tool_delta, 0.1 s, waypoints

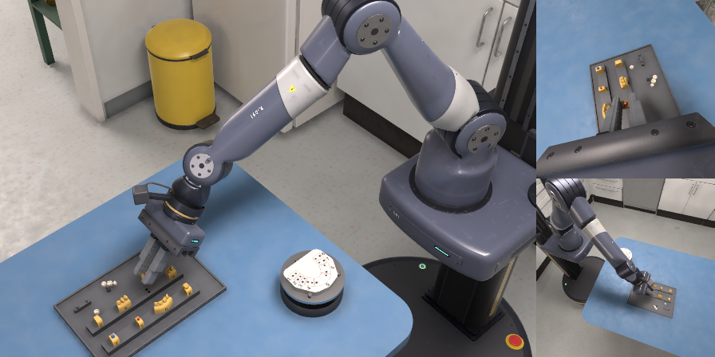R -208 995 747, -50 75 -43, -65 1 76, 15. Base. Camera 1061, 0 72 70, 100 0 0

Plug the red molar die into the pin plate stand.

R504488474494506511495 B501500500
